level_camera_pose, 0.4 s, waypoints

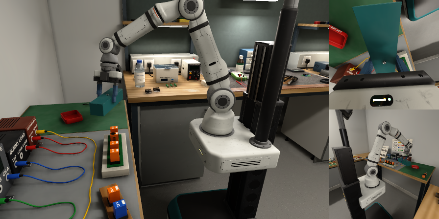R -246 343 907, -6 94 -32, 98 0 -20, 58. Base. Camera 481, 1 39 92, 100 -2 0
R439586477494594468598500480058 B500500500

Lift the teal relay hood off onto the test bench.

R427592493490595469595500468052
